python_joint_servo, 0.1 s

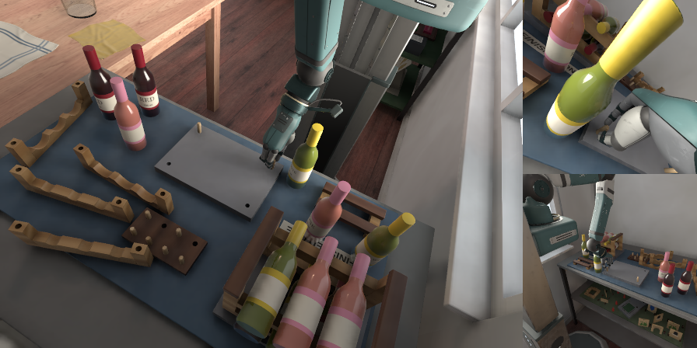R joints 8 74 130 -60 0, 394 -34 862, -2 0 -100, 99 -14 -2, 5, tips 15 32 124, 16 61 125, 7 43 72. Torso joints 870. Base. Camera 839 97 1427, -56 -19 -81, -49 86 13
arm.servo_j([0.147, 1.292, 2.271, -1.048, -0.002])
arm.gripper.move(0.005)
arm.move_thumb(0.015, 0.032, 0.124)
arm.move_index(0.016, 0.061, 0.125)
arm.move_middle(0.007, 0.043, 0.072)
torso.move(0.870)
base.move(0.000, 0.000, 0.000)

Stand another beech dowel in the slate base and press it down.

arm.servo_j([0.147, 1.280, 2.281, -1.046, -0.002])
arm.move_index(0.015, 0.061, 0.125)
arm.move_middle(0.006, 0.044, 0.073)
